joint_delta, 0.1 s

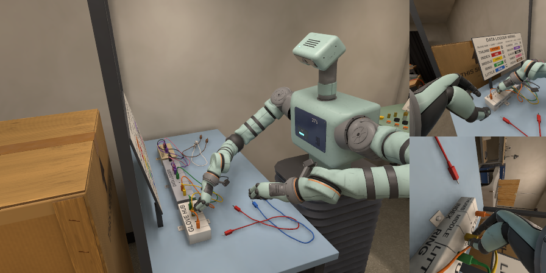R joints 53 19 -46 89 39 -64 -6, 589 28 888, 65 -16 -75, 26 96 3, 0, tips 13 30 104, 14 48 106, 6 38 52. L joints 38 103 -38 124 137 -23 11, 443 243 1058, 0 -64 -77, -95 25 -21, 17, tips 13 -19 104, 12 -60 105, 5 -36 63. Torso joints 247. Base. Camera 760 818 1535, -25 -88 -40, -95 30 -5

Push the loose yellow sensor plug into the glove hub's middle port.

R500501501505500495502499t504529485i507468482m500500500 L499501500501500501500500t500500500i500500500m500500500
